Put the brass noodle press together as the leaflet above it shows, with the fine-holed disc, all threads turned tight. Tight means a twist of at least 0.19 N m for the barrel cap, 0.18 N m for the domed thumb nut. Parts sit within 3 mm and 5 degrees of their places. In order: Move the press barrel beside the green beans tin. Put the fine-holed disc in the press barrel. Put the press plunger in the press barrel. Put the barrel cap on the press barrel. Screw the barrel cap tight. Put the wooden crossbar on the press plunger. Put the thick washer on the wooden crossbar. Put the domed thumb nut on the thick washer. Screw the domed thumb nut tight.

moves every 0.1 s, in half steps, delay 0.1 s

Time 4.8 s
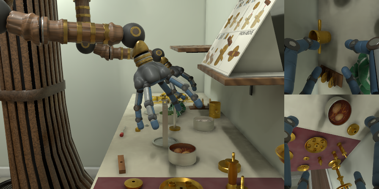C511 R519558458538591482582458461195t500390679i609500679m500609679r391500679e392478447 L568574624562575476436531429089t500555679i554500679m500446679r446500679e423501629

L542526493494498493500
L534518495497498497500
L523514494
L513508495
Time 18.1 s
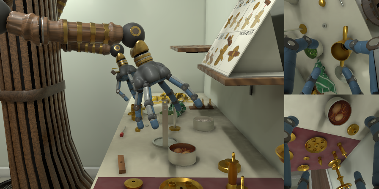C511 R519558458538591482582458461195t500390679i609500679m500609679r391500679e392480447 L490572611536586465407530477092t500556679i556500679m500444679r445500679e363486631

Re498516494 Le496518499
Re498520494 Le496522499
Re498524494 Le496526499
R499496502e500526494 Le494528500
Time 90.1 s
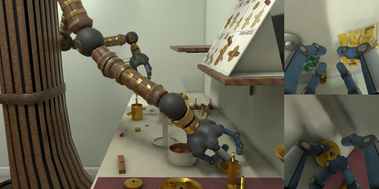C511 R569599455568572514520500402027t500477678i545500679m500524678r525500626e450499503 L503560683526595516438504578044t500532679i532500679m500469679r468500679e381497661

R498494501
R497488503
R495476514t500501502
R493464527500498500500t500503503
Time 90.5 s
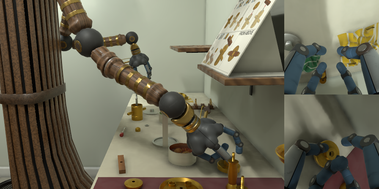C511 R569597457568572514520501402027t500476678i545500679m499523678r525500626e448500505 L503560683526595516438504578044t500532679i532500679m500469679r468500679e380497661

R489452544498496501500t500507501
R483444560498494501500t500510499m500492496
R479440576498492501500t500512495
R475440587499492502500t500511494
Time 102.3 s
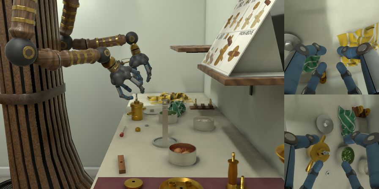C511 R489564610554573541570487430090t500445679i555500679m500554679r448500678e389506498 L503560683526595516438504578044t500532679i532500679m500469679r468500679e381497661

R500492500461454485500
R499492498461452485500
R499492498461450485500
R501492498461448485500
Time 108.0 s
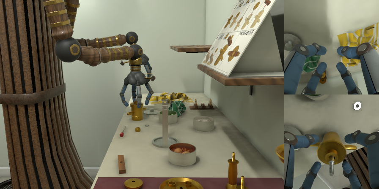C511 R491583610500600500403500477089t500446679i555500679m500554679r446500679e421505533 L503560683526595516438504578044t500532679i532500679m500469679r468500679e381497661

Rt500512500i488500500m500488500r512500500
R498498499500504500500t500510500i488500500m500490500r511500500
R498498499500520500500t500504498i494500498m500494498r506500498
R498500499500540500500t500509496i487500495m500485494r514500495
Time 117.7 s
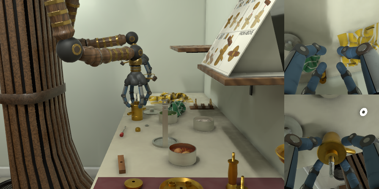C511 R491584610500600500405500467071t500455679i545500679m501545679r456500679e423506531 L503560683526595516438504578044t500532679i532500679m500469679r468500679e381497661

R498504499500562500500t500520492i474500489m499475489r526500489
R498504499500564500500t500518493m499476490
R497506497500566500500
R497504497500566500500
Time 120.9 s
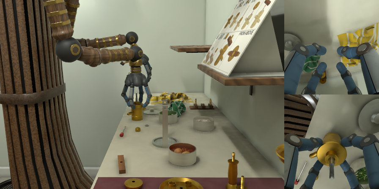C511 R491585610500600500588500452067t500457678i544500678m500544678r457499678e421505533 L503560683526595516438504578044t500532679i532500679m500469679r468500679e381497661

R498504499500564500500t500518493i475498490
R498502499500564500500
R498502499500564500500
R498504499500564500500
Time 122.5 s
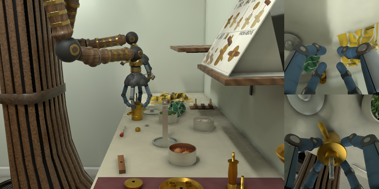C511 R490585610500600500470500405069t500456679i545500678m501544678r456500678e420506533 L503560683526595516438504578044t500532679i532500679m500469679r468500679e381497661

R499492498500468500500t500499500i501500500m500501500r498500500
R498494499499448498500t500498500i502499500m500502500r499500500
R498496499500428500500t500494500i505499500m500505500r495500500
R498500499500412500500t500494500i506500500m500507500r494501500
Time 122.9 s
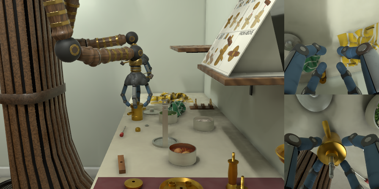C511 R490584610500600500499500400074t500453679i547500679m500547679r454499679e421506533 L503560683526595516438504578044t500532679i532500679m500469679r468500679e381497661

R499500498500404500500i504500500m500505500
R498500499500404500500m500502500
R498498499500404500500r499500500
R498498499500404500500
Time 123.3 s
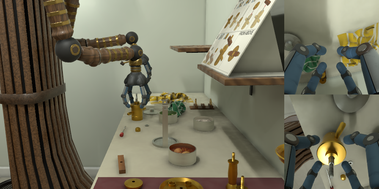C511 R491584611500600500566500425085t500448679i552500679m500552679r448500679e421506533 L503560683526595516438504578044t500532679i532500679m500469679r468500679e381497661

R499498496500406500500
R498500499500406500500
R498500499500404500500
R498498499500404500500
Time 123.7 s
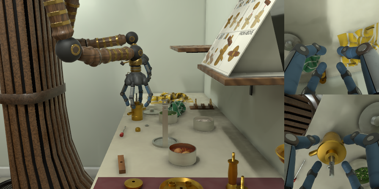C511 R490584610500600500599500488085t500448679i552500679m500552679r448500679e422506532 L503560683526595516438504578044t500532679i532500679m500469679r468500679e381497661

R498498499500404500500
R498500499500404500500
R499500498500406500500
R498498499500406500500
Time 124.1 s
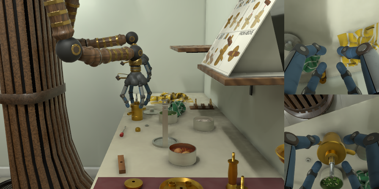C511 R491584610500600500581500558085t500448679i552500679m500552679r448500679e422506532 L503560683526595516438504578044t500532679i532500679m500469679r468500679e381497661

R498498499500406500500
R498498499500430500500
R499498498500468500500
hold
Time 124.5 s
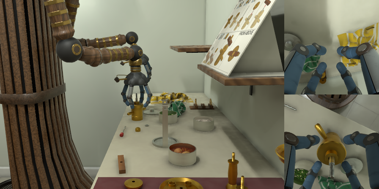C511 R490584610500600500536500593085t500448679i552500679m500552679r448500679e423506531 L503560683526595516438504578044t500532679i532500679m500469679r468500679e381497661

R498500499
hold
hold
R498498499500500500500t500503500i497500500m500497500r503500500
R498498499500496500500t500509500i491500500m500491500r509500500
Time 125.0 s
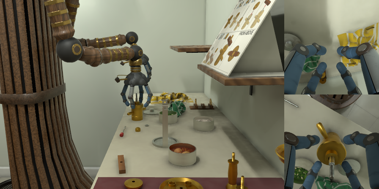C511 R490584610500600500535500594084t500449679i551500679m500552679r448500679e423506531 L503560683526595516438504578044t500532679i532500679m500469679r468500679e381497661

R499498498500492500500t500512500i488500500m500488500r512500500
R499498498500500500500t500502499i497500499m500497499r503500499
R498498499500512500500t500507497i490500496m500490496r511500496
R498502499500532500500t500513494i480500492m499480492r520500492
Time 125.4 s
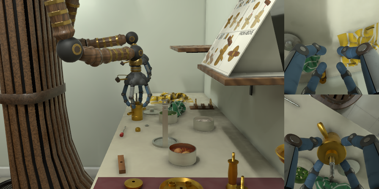C511 R491584610499600500536500593071t500455678i545500678m500546678r454500678e423506531 L503560683526595516438504578044t500532679i532500679m500469679r468500679e381497661

R498504499500550500500t500517494i476500491m499476491r524499491
R498504499500560500500
R498504499499564498500
R498504499499564498500
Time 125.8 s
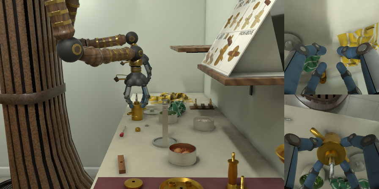C511 R491585610500600499572501570068t500456678i543500678m500544678r456500678e423505532 L503560683526595516438504578044t500532679i532500679m500469679r468500679e381497661

R498504499502564499500m500478492
R499504498502564499500
R498504499500564500500
R498504499500564500500
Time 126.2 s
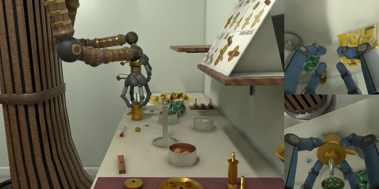C511 R491585610500600500596501528068t500456678i543500678m500544678r456500678e423505532 L503560683526595516438504578044t500532679i532500679m500469679r468500679e381497661

R498504499500564500500
R497504497500564500500
R497504497499564498500
R498504499499546498500
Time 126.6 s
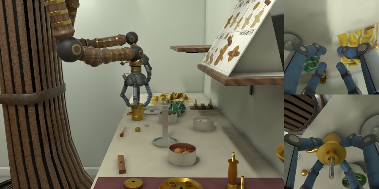C511 R491585610500600500598500479068t500456678i543499678m500544678r456500678e423505532 L503560683526595516438504578044t500532679i532500679m500469679r468500679e381497661

hold
hold
R497504497502500499500t500516494m499477491r524499490
R497508497500516500500t500520492i472501488m499472488r529499487
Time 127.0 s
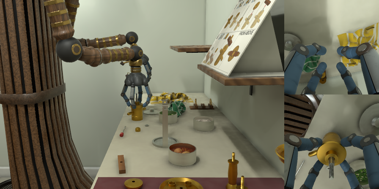C511 R491585610500600500596500471068t500456678i543499678m500544678r456500678e422506532 L503560683526595516438504578044t500532679i532500679m500469679r468500679e381497661

R498512499500538500500
R498516499500548500500i471501488
R497516497499548498500m499472488r529498488
R497518497499546498500t500520492i471501488m500471488r529500488
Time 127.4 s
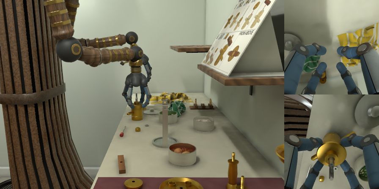C511 R491585611500600500582500443068t500457678i543499677m501544677r456501677e422505532 L503560683526595516438504578044t500532679i532500679m500469679r468500679e381497661

R497518497500546500500
R497520497500548500500
R497520497498548501500
R497518495498548501500
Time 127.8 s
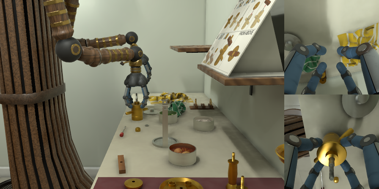C511 R491585611500600501558501419068t500457678i543499677m502544677r456502677e422505533 L503560683526595516438504578044t500532679i532500679m500469679r468500679e381497661

R497520495500548500500
R496520493500534500500
R496520493498514501500
hold
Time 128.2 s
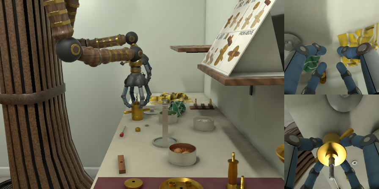C511 R491585611500600501538501408068t500457678i544499677m502544677r457502677e422505533 L503560683526595516438504578044t500532679i532500679m500469679r468500679e381497661

R496520493498502501500
R499500498500500500500t500518493i473501489m498474490r526499490
R499506496t500508497i487501496m499488496r512499496
R496516493498502501500t500500499i500499500m501500500r500501500
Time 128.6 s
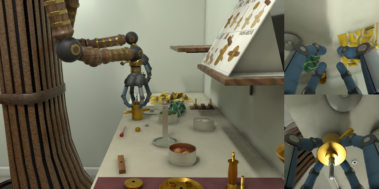C511 R491585611500600501538501408068t500456678i544499678m501544677r456501677e422506533 L503560683526595516438504578044t500532679i532500679m500469679r468500679e381497661

Rt500499500i501499500m501501500r500501500
Rt500499500i501500500m500502500r499501500
R497502495t500499500i501501500m500502500r498500500
R497496495t500498500i502501500m500504500r496500500
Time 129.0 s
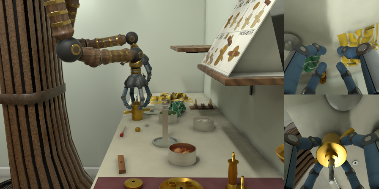C511 R491586611500600500538500407073t500453678i547498678m502546677r455502677e422506532 L503560683526595516438504578044t500532679i532500679m500469679r468500679e381497661

R497486497t500492500i508502500m499508501r491499501
R498474499t500491500i509503500m498508501
R498462499m498507501r493499501
R498456499t500498501i503501501r496499501
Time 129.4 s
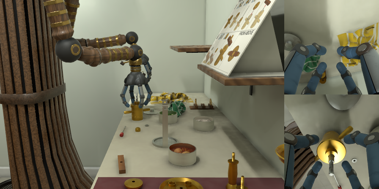C511 R490581610500600500537500407090t500444678i556500678m501554678r447501678e421506532 L503560683526595516438504578044t500532679i532500679m500469679r468500679e381497661

R498446501
R500436500
R499442498
R498456499
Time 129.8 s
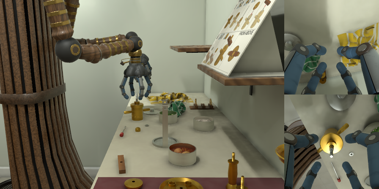C511 R491569610500600500538500407092t500444679i556500679m500555679r445500679e422506532 L503560683526595516438504578044t500532679i532500679m500469679r468500679e381497661

R498474499
R498488499
hold
hold
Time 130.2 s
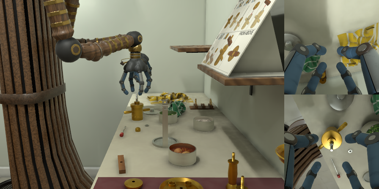C511 R490565610500600500538500407092t500444679i556500679m500555679r445500679e422506532 L503560683526595516438504578044t500532679i532500679m500469679r468500679e381497661

Rt500506500i496500500m500494501r505500500
Rt500515502i492500502m500492502r511500500
Rt500515502m500492502
Rt500517500i482500495m500492502
Rt500514498i482500495m500490500
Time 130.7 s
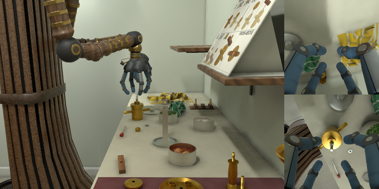C511 R490565610500600500538500407070t500458681i549500681m500548681r454500679e422506532 L503560683526595516438504578044t500532679i532500679m500469679r468500679e381497661

Ri482500494m500488499
Ri483500493m500487498
Ri483500492m500489498
Ri484500491
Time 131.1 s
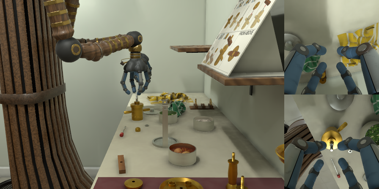C511 R490566610500600500538500407045t500470679i527500673m500535680r455500679e422506532 L503560683526595516438504578044t500532679i532500679m500469679r468500679e381497661

Ri485500490
Ri485500490
Ri486500489
R499498496i487500488
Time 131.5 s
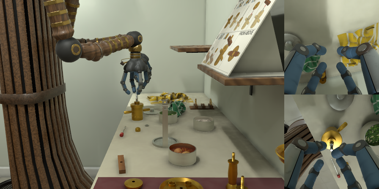C511 R490566610500600500538500407040t500470679i508500661m500530679r455500679e422506532 L503560683526595516438504578044t500532679i532500679m500469679r468500679e381497661

R497494490i488500488
R494486483500496500500i488500487
R488480462498488499500i489500488
R484478438494480500500i490500489
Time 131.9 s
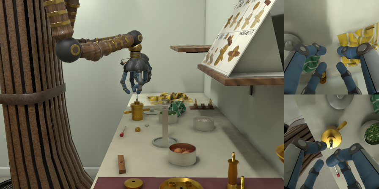C511 R490563608500600500540500408040t500470679i493500646m500530679r455500679e420506530 L503560683526595516438504578044t500532679i532500679m500469679r468500679e381497661

R479480412492472500500i491500490
R476486393490466501500i492500491
R476496378488464501500i492500491
R479506371488464503500i492500491
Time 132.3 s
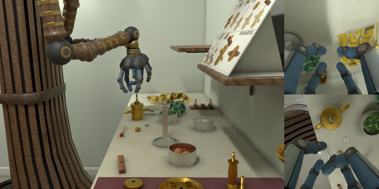C511 R486560588501600494559495420040t500470679i482500634m500530679r455500679e410508518 L503560683526595516438504578044t500532679i532500679m500469679r468500679e381497661

R483516370488464503500i493500492
R483522370488466503500i496500495
R484526370488468503500e446494438
R487530371490470503500e451492438
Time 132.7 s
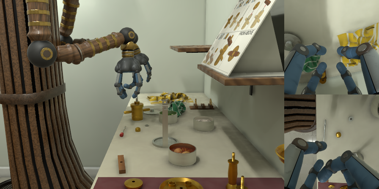C511 R482563559501599487578491439040t500470679i475500626m500530679r455500679e397508504 L503560683526595516438504578044t500532679i532500679m500469679r468500679e381497661

R489532373490470503500e452490442
R491534372490472503500e455486448
R492536374491472504500e458484451
R492538376489472505500e463484452
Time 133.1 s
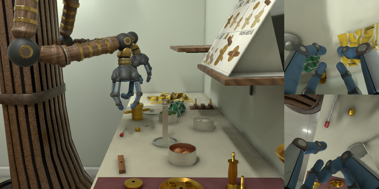C511 R481571531502598481590490459040t500470679i475500626m500530679r455500679e387505492 L503560683526595516438504578044t500532679i532500679m500469679r468500679e381497661

R493540378489470505500e467484453
R495540377489470505500e469482454
R494542375489470505500e474482455
R495542379489470507500e478482456
